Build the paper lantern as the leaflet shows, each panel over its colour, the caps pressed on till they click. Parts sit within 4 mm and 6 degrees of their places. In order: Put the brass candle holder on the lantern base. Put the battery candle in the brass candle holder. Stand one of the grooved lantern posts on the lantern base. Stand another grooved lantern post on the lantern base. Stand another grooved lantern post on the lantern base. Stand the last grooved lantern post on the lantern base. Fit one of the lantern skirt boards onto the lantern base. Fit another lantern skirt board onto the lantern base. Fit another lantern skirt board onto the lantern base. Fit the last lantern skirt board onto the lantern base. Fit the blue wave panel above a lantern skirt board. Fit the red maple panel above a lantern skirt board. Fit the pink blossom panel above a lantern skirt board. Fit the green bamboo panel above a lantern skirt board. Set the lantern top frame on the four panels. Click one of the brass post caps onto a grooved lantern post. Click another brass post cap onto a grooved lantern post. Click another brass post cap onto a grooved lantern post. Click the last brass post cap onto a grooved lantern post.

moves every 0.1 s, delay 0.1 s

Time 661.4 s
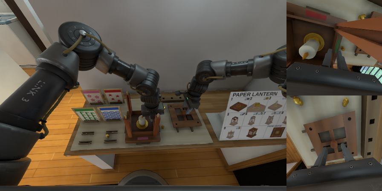C548 R568646347500600500495500600044e608544316 L515640328514599500599486503018e453536327 E500548

L498463500
L490462499500494501500
L478462497500486502500
L462466496499476502512
L448474497499467503500e463477495
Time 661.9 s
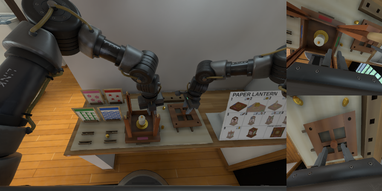C548 R568646347500600500495500600044e608544316 L509621327512599503598487515018e447522324 E500548

L437483500498460503500e457483495
L433492503497457503500e457489495
L432496507497455503500e452496496
L432498511497455503500e453499494
L433500516496455503500e455502493
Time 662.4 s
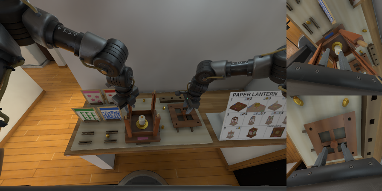C548 R568646347500600500495500600044e608544316 L479614329505600505565493575030e423515322 E500548

L435502520496456502500e457504491
L442506522496459502500
L453512520497467501500
L467517516497477501500
L483520509499488500500
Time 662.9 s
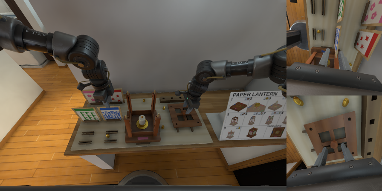C548 R568646347500600500495500600044e608544316 L454616338500600501508499600030e400519319 E500548

L494518503500496500500
L499511501
L499505501
L499502500
hold
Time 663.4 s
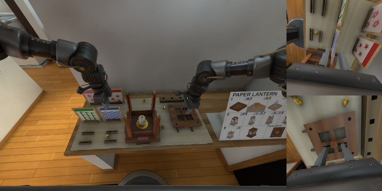C548 R568646347500600500495500600044e608544316 L449623341500600500497500600030e397524320 E500548

hold
hold
L499509500
L499518500
L498522500
L498518501
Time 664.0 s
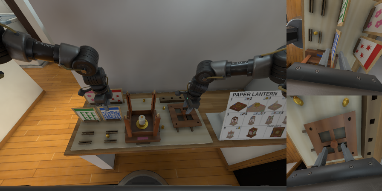C548 R568646347500600500495500600044e608544316 L449627340500600500497500600030e397527321 E500548

L499512500e510505505
L500507500
hold
hold
L498501500
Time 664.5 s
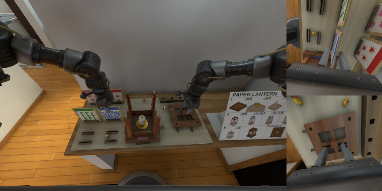C548 R568646347500600500495500600044e608544316 L449631341500600500498500600030e398530322 E500548

L498501500500500500470
hold
hold
hold
hold
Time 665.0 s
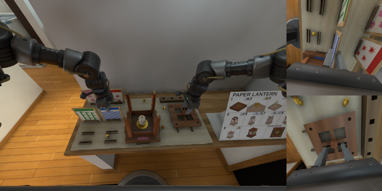C548 R568646347500600500495500600044e608544316 L449631341500600500497500600007e398530322 E500548

hold
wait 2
L499490500
L499478500
L500466500500501500500
L502461498500504500500
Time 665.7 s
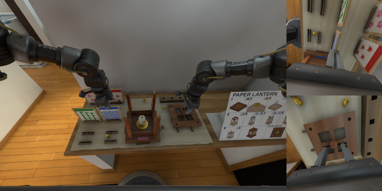C548 R568646347500600500495500600044e608544316 L449627340500600500497500600004e398527321 E500548

L507451497500512500500e510462488
L514444495500521500500e515456485
L520439492500530500500e520453483
L525440489499536500500
L528441488499541500500
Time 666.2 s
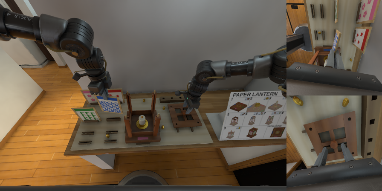C548 R568646347500600500495500600044e608544316 L454602338500600500524500597004e400509314 E500548

L529444488500544500500
L530444488500546500500
L530445488500546500500e535461475
L529450488500544500500e536464474
L527458489500541500500
